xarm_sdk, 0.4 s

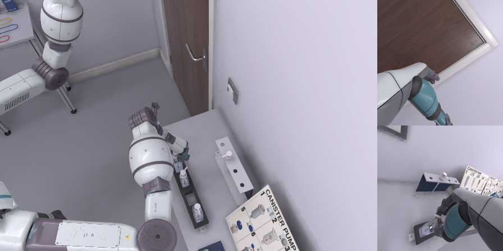R 649 -251 161, -3 4 -100, 42 -91 -5, 20, tips 21 37 153, 33 76 155, 9 78 154. L 822 49 769, 30 -96 0, -96 -30 -2, 119, tips 21 14 152, 30 -130 154, 6 -130 154. Camera 312 -803 1458, 31 41 -86, 75 -66 -5
right.set_servo_cartesian([648.8, -251.5, 160.5, -177.2, 0.7, 24.9])
right.set_gripper_position(140)
right.move_thumb(21.1, 36.8, 152.8)
right.move_index(33.4, 76.0, 154.6)
right.move_middle(8.7, 77.8, 154.3)
left.set_servo_cartesian([821.5, 49.4, 769.2, -102.5, -88.8, -150.4])
left.set_gripper_position(850)
left.move_thumb(21.4, 13.5, 151.9)
left.move_index(29.9, -129.6, 153.6)
left.move_middle(5.8, -130.1, 154.5)

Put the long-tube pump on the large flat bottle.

right.set_servo_cartesian([645.3, -252.1, 157.0, -180.0, 0.4, 31.8])
right.set_gripper_position(164)
right.move_thumb(20.9, 35.1, 152.8)
right.move_index(33.6, 78.1, 154.6)
right.move_middle(8.7, 78.8, 154.2)
left.set_servo_cartesian([821.7, 49.2, 769.0, -103.3, -88.8, -149.5])
left.move_thumb(21.3, 13.5, 151.9)
